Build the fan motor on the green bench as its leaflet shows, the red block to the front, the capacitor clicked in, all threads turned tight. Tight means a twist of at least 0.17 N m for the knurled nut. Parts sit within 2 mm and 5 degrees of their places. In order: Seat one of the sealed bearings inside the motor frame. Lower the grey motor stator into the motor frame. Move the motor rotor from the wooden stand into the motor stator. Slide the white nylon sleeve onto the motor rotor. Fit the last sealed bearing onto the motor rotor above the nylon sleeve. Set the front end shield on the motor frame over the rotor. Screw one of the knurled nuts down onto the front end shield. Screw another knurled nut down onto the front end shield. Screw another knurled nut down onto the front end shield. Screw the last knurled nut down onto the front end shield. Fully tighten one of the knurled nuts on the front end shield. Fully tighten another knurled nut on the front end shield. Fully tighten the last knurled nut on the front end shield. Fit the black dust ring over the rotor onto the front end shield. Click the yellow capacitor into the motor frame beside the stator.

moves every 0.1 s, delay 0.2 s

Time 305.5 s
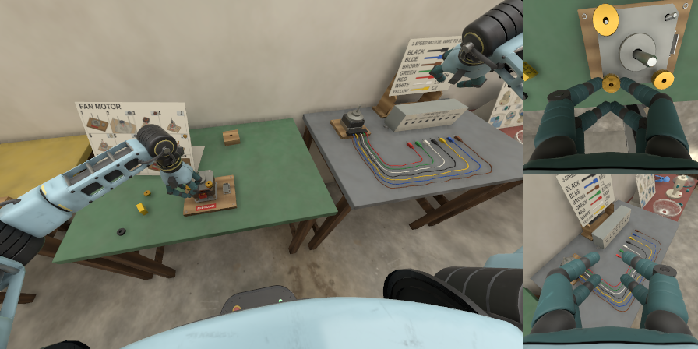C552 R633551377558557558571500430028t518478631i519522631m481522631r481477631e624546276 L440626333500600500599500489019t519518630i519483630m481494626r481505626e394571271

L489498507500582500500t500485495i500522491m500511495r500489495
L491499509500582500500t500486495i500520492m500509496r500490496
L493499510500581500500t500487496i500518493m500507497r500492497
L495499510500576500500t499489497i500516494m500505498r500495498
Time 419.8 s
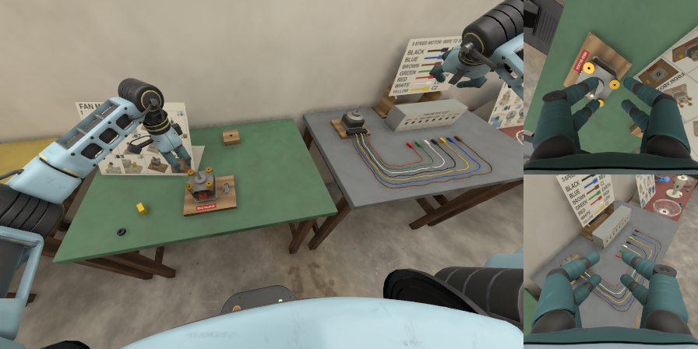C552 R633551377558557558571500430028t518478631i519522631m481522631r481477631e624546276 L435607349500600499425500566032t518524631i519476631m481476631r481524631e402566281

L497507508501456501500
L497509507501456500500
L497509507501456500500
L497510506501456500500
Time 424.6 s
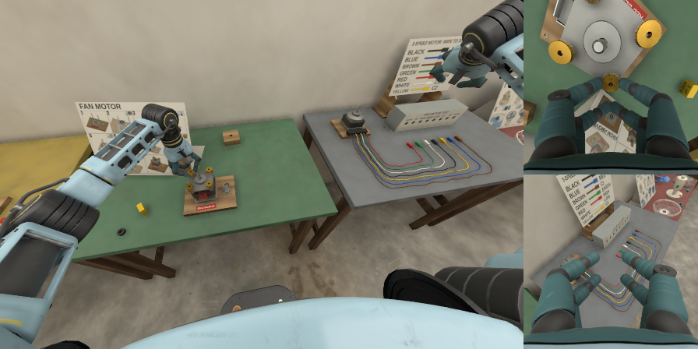C552 R633551377558557558571500430028t518478631i519522631m481522631r481477631e624546276 L434626357500600500427500432017t519517629i519483630m481495626r481505626e411575283

L503499500500524500500
L503499500500525500500
L503499500500524500500
L503499500500520500500
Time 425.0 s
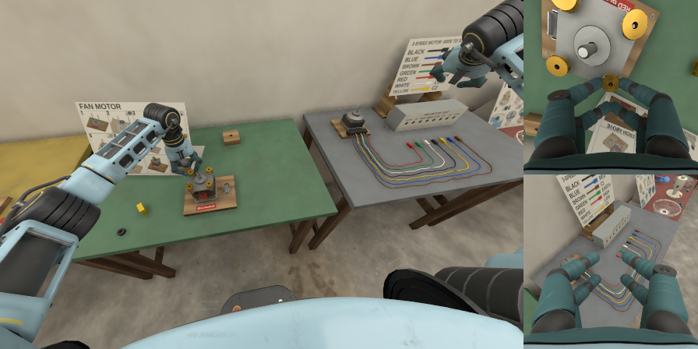C552 R633551377558557558571500430028t518478631i519522631m481522631r481477631e624546276 L435626357500600500412500453017t519517629i519483630m481495626r481505626e411574284

L502499499500515500500
L501499499500511500500
L501499499500510500500
L501499499500509500500
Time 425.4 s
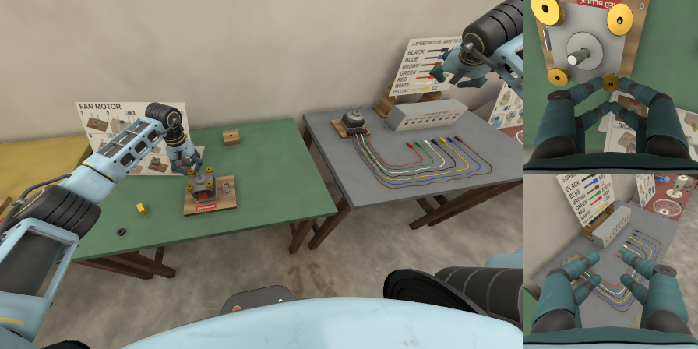C552 R633551377558557558571500430028t518478631i519522631m481522631r481477631e624546276 L436626358500600500404500473017t519517629i519483630m481495626r481505626e412573285

L501499498500509500500
L501499498500509500500
L501499498500509500500
L501499498500509500500
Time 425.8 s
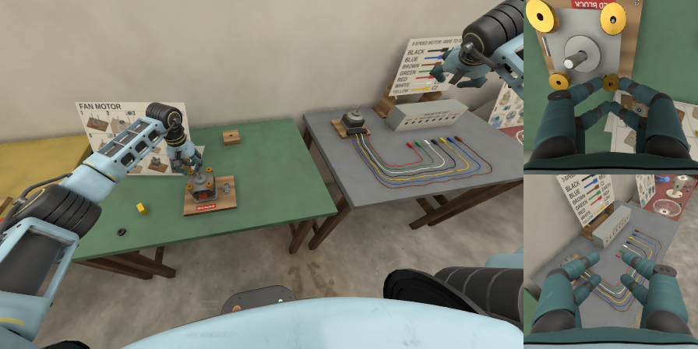C552 R633551377558557558571500430028t518478631i519522631m481522631r481477631e624546276 L437626358500600500402500481017t519517629i519483630m481495626r481505626e412573285

L501499498500509500500
L501499498500509500500
L501499498500509500500
L499499498500498500500
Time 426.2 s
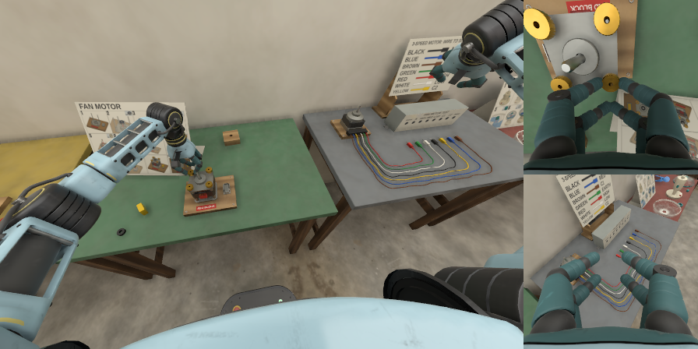C552 R633551377558557558571500430028t518478631i519522631m481522631r481477631e624546276 L437626358500600500401500490018t519517629i519483630m481495626r481505626e412573285

hold
hold
hold
Lt499472485i501543469
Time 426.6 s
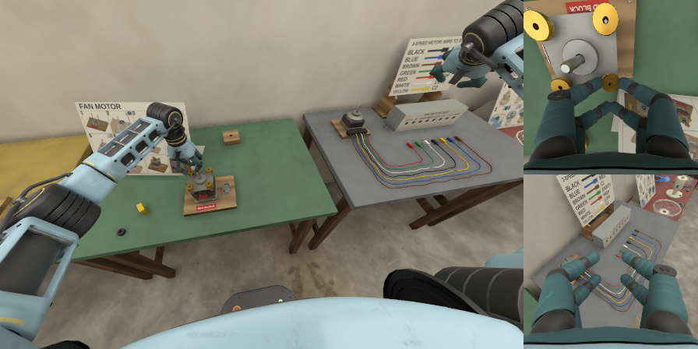C552 R633551376558557558571500430028t518478631i519522631m481522631r481477631e624546276 L437626358500600500401500489017t519517629i519483630m481495626r481505626e412573285

L500499498500503500500
L501499498500509500500
L502499498500514500500
L502499498500518500500
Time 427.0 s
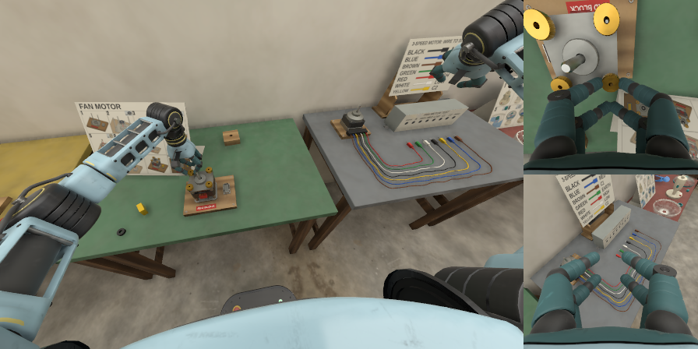C552 R633551377558557558571500430028t518478631i519522631m481522631r481477631e624546276 L437626358500600500400500491018t519517629i519483630m481495626r481505626e412572285

L502499498500517500500
hold
hold
hold
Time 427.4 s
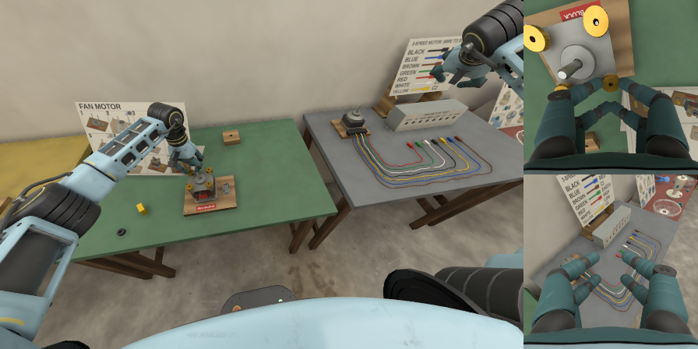C552 R633551376558557558571500430028t518478631i519522631m481522631r481477631e624546276 L438626358500600500400500507018t519517629i519483630m481495626r481505626e412572285

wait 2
Lt499478490i501535479m500523484r500477484
Lt500492497i500513495m500508495r500492495
Lt500501500i500499500m500499500r500501500
Lt500503500i500497500m500497500r500503500
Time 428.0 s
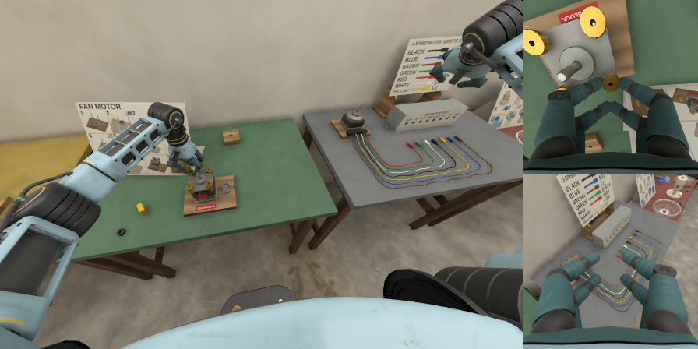C552 R633551377558557558571500430028t518478631i519522631m481522631r481477631e624546276 L438626358500600500400500508018t519517629i519483630m481495626r481505626e412572285

hold
hold
Li500499500
hold
hold
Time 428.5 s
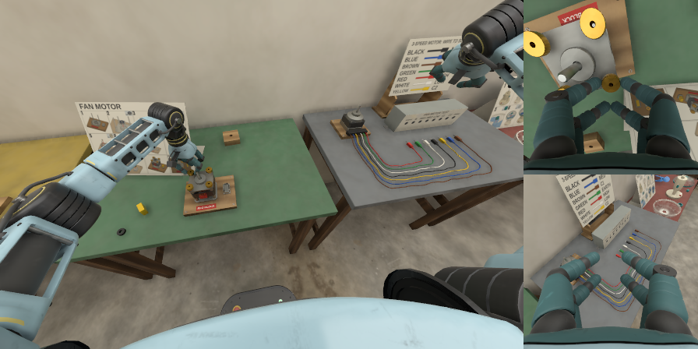C552 R633551377558557558571500430028t518478631i519522631m481522631r481477631e624546276 L438626358500600500400500509025t519520629i519479630m481492626r481508626e412572285

L499496499i500501500
L500492499
L501483499m500496501r500504501
L505476499t500501500i500498500m500493502r500507502
L513471501500501500500m500491503r500509503
L522471503500502500500t500503501i500497501m500490503r500510503
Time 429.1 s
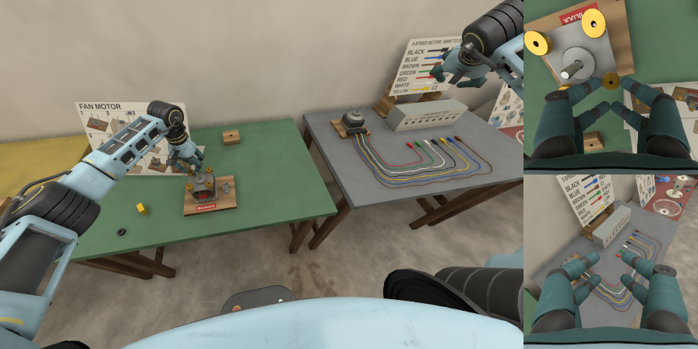C552 R633551377558557558571500430028t518478631i519522631m481522631r481477631e624546276 L438624358500600500400500509024t519520629i519480630m481491626r481508626e412571285

L531479504500503500500i500497501m500491503r500509503
L536491505500503500500t499503501m500492502r500508502
L534504505500503500500
L528512504
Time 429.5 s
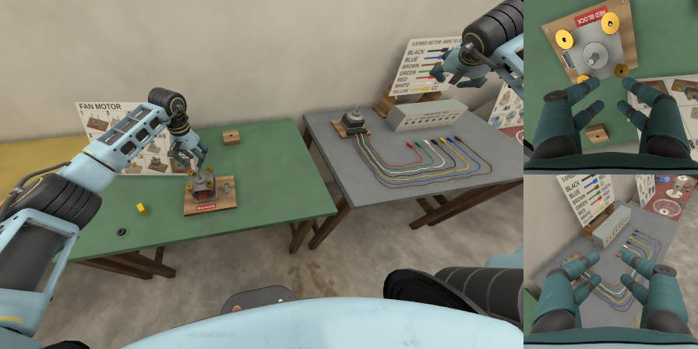C552 R633551377558557558571500430028t518478631i519522631m481522631r481477631e624546276 L445615359500600500401500511030t519523630i519477631m481480630r481520630e416567289

L517513502i500499500r500502501
L509511500
hold
hold
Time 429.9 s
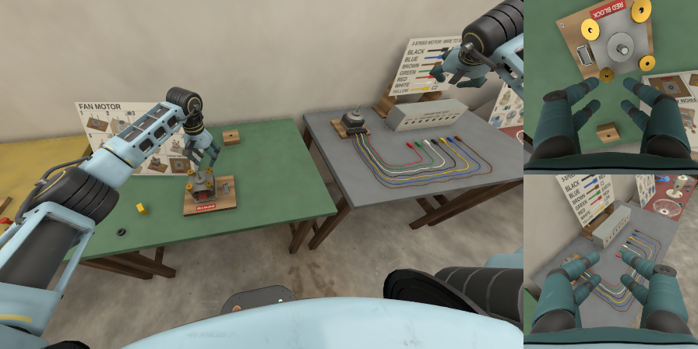C552 R633551377558557558571500430028t518478631i519522631m481522631r481477631e623546276 L453618361499600500401499513032t518524631i519476631m481477630r481523631e421568291

Lm500499501
hold
hold
L499500498
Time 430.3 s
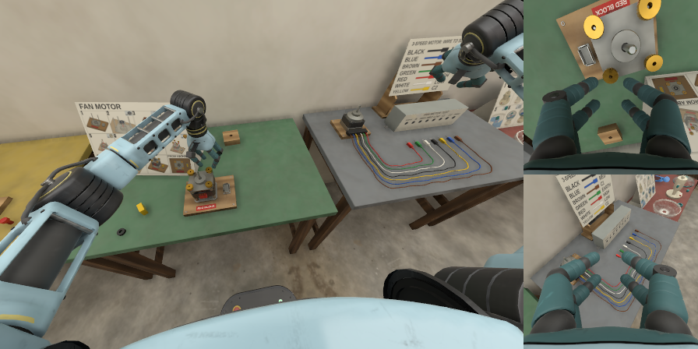C552 R633551377558557558571500430028t518478631i519522631m481522631r481477631e623546276 L454620361500600500401500514033t518524631i519476631m481476631r481524631e422569291

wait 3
L499501499500501499500
L499502498
L499506498
L499509498
L499512498
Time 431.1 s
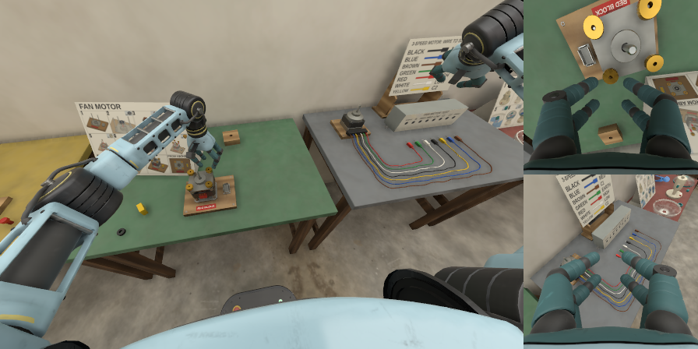C552 R633551377558557558571500430028t518478631i519522631m481522631r481477631e623546276 L454620361500600500401500514033t518524631i519476631m481475631r481524631e422569291

L499513498
L499512498
L499509498
L499506498
